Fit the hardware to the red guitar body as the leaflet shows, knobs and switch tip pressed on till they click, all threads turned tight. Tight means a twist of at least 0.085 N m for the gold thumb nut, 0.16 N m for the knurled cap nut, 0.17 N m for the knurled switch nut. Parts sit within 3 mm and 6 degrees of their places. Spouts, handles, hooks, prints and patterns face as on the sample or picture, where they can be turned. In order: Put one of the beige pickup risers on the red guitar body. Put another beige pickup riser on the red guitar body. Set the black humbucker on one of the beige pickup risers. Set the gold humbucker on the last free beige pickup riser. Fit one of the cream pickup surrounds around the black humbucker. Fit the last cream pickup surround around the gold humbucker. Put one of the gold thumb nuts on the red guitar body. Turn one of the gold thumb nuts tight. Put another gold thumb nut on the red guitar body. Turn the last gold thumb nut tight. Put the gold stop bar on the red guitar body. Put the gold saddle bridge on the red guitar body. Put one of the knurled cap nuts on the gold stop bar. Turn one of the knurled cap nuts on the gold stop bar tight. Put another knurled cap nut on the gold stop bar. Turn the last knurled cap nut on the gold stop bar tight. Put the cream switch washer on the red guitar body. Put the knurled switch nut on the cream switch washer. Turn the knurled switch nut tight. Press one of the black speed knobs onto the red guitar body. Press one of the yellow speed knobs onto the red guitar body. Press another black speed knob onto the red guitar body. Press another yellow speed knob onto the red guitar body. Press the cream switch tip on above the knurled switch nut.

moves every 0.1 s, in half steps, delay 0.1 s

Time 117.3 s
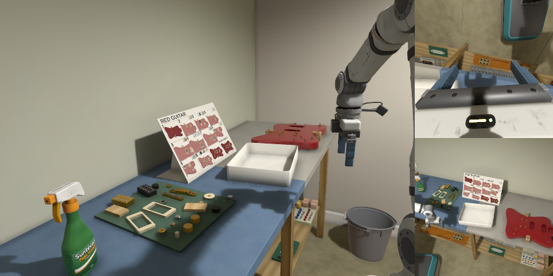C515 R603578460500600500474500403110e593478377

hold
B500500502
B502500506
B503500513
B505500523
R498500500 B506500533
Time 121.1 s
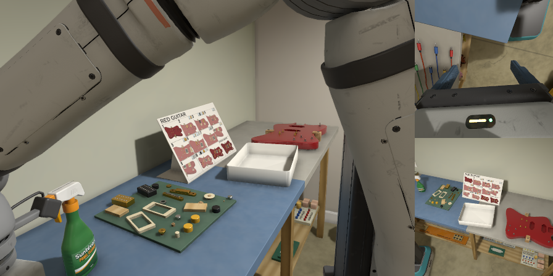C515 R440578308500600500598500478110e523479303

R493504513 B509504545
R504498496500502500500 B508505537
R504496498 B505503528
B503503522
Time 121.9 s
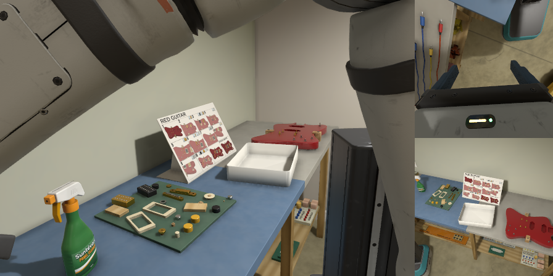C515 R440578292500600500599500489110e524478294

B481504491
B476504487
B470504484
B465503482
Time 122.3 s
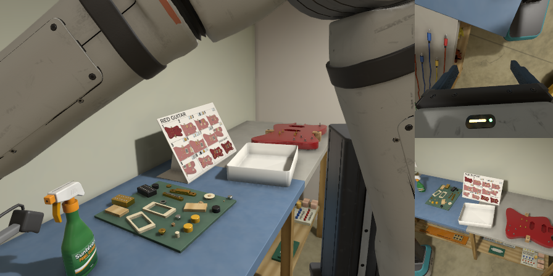C515 R441578305500600500599500485110e524479303

B461503479
R500500502 B456503476
B452504471
B448503468
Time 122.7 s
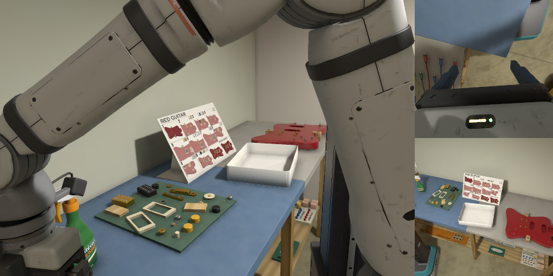C515 R443578330500600500598500479110e526479321

B446503466
R500500500 B444504464
B443504461
B442504461
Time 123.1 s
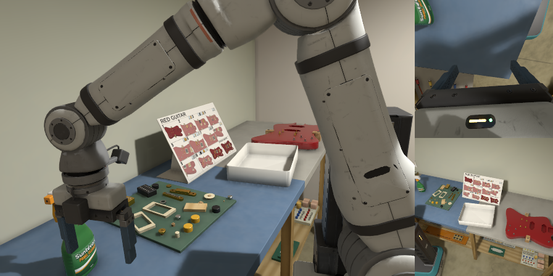C515 R449578363500600500595500470110e531479346

B442505462
B443505463
B444505465
B446505469
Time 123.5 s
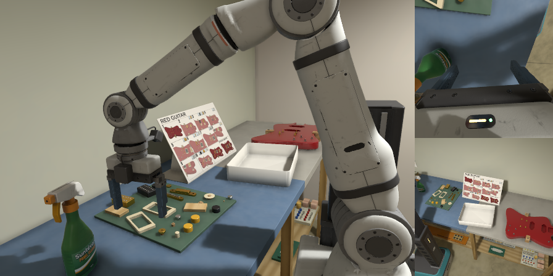C515 R458578399500600500591500459110e538479373

B449505470
B452506473
B456506476
B460506480
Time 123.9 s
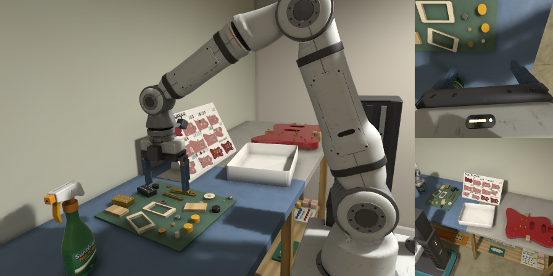C515 R469578429500600500587500451110e546479396

B466506483
R498500496 B471507488
B476507493
B481507498
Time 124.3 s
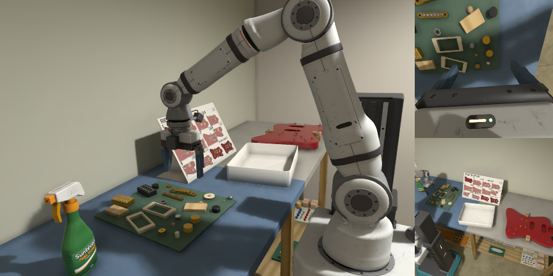C515 R478578449500600500584500445110e553479412

B487508501
hold
hold
R500500500
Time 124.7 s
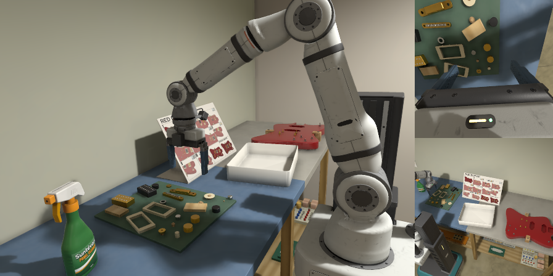C515 R481578453500600500583500445110e556479417

hold
hold
hold
R484502503500510500460 B500500500
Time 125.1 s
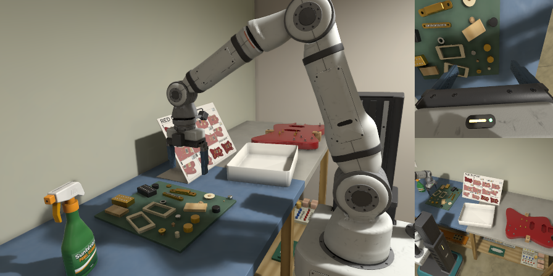C515 R481578453500600500583500445110e556479417

R465504509500522500460
R439508516500534500460
R421510522500546500460
R402516525500558500460
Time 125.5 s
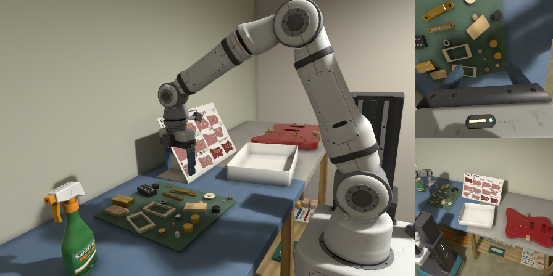C515 R472579456500600500572500431085e551481419

R390522528500566500466
R386532528500570500500
R388542530500572500500
R390548530502572502500
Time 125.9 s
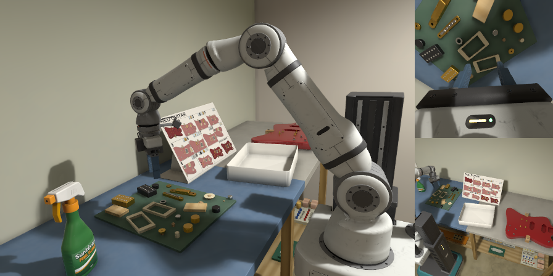C515 R450584461501600499533499406049e532491426

R390554528502570502500
R392554528500570502500
R394554528500570502500
R406554525500564502500
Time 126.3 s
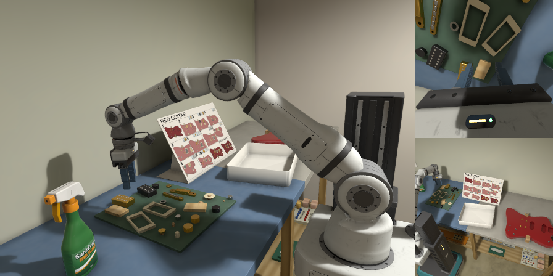C515 R428595468501600500484500401047e513510432

R423552520500554502500
R449546514500542502500
R473538508502530502500
R488522503502516502500
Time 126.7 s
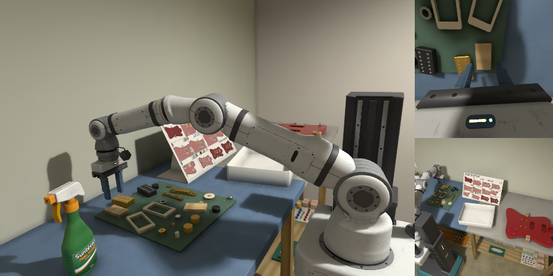C515 R414605471500600499450500413047e500531437

hold
R500498502500500500500
hold
R500500500
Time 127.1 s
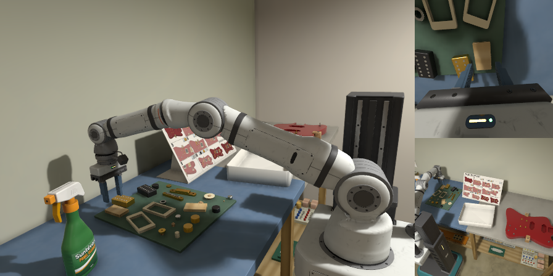C515 R414607471500600500447500415047e499534437

R500502500
R502514500
R504526500
R506542500
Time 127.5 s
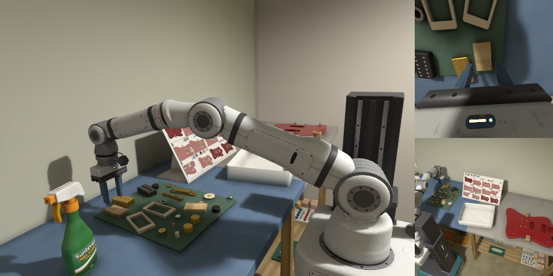C515 R414609471500600500447500415047e499534437

R504548500
R504544500
R502532500
R500518500
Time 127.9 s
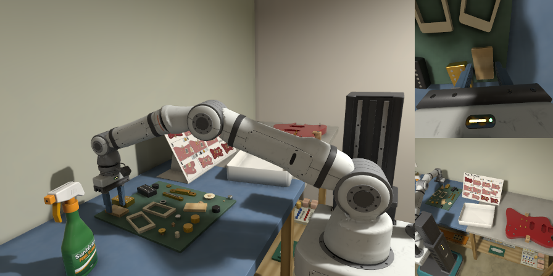C515 R415617471500600500447500415047e498536437

R500506500
hold
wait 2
R500500500500500500492
hold
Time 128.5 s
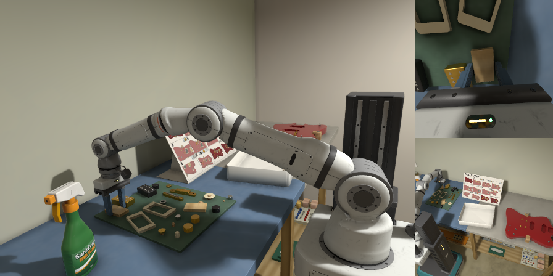C515 R415619471500600500447500415047e498536437

hold
hold
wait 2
R500480500500500500496
R502458502
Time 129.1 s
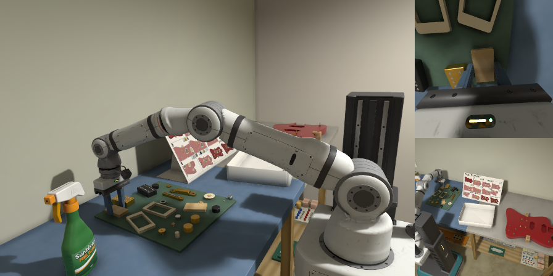C515 R415619471500600500447500415042e498536437

R515430509500498500500
R531418518500496500500
R556410532498492500500
R579414542498492500500
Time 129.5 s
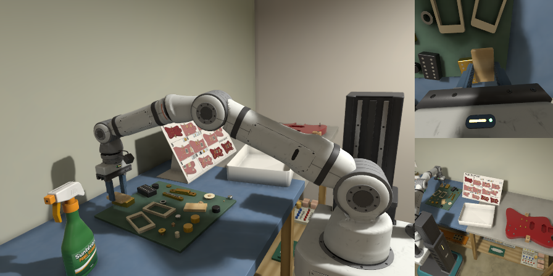C515 R419605474500600500448500414041e502529437

R594420551500492500500
R600424553500492498500
R602428555500492498500
R602432555500492498500
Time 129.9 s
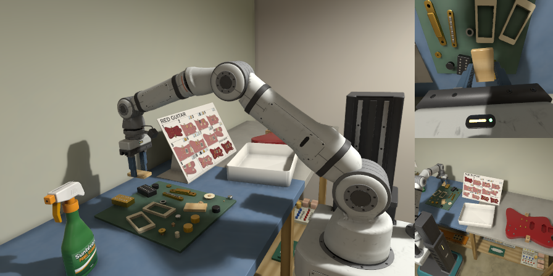C515 R438589484500600500454499411041e516511440

R602434557500492498500
R602434557500490498500
R604436557500492500500
R606440557502492500500
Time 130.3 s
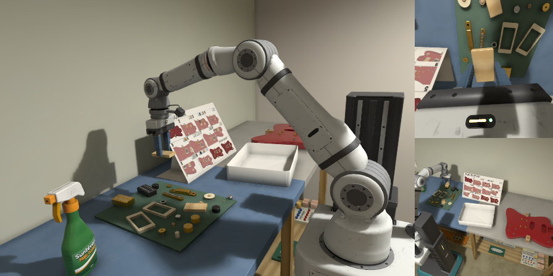C515 R459575495500600499459499409041e530498441

R608446558502492500500
R607454561500492498500
R604462559500492498500
R596470553500492498500
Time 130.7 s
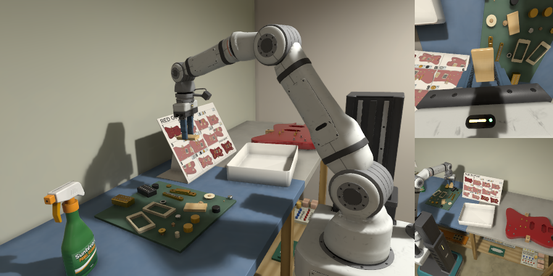C515 R481565507500600500464500407041e544490442

R579478542
R558484532500496500500
R531492518
R512498505
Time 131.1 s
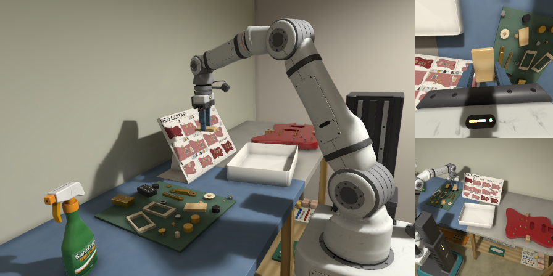C515 R496560515500600500468499405041e553487443

R500500500
hold
hold
B498500500
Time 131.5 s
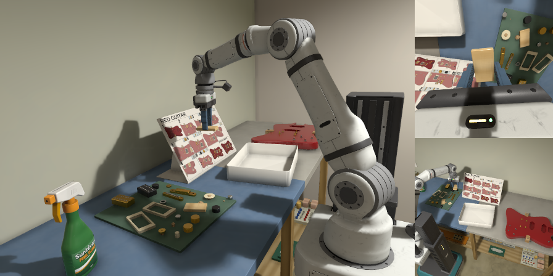C515 R497560516500600500468500405041e553487443

B494500499
B490500498
B486500496
B481500494
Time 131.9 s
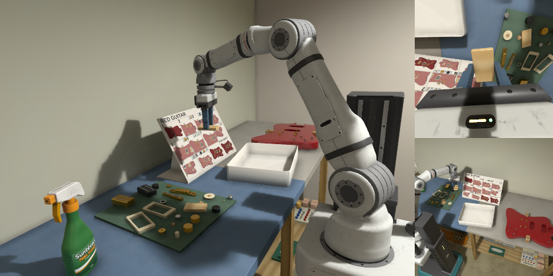C515 R498560518500600500468500405041e554487445

B477500492
B473500491
B469500490
B465501490
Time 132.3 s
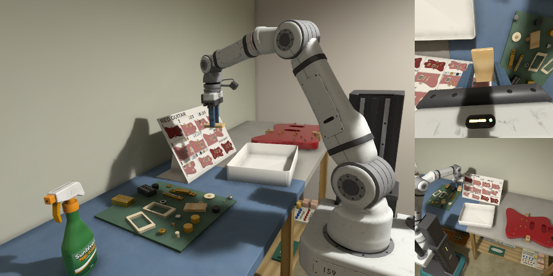C515 R505560527500600500467500406041e560487453

B462501490
B459501490
B456501490
B453502489
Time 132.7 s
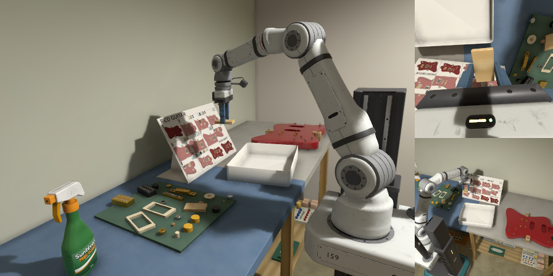C515 R516560543500600500465500407041e569487466

B451502489
B449502490
B447502491
B445502491
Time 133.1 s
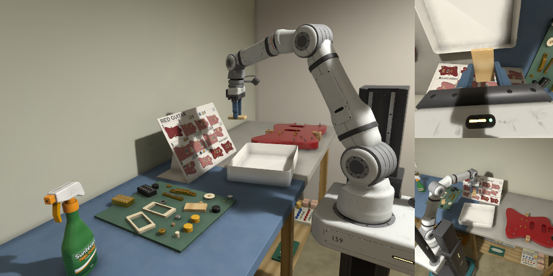C515 R532560563500600500461500408041e582487484

B444502491
B444502491
B443502492
B443503492
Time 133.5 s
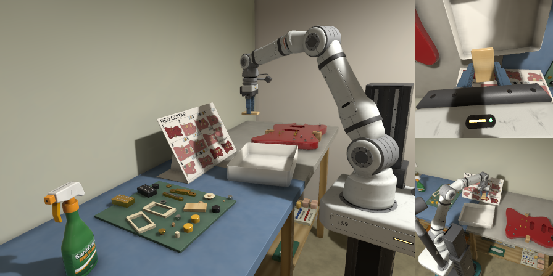C515 R550560584500600500458500409041e596487503

B443503492
B444503493
B445503494
B447503495
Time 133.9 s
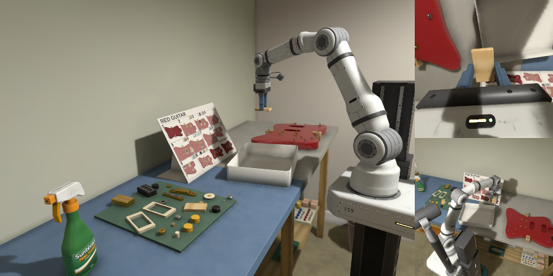C515 R569560605500600500455500411041e612487523

B448503495
B450503496
B452503497
B454503497
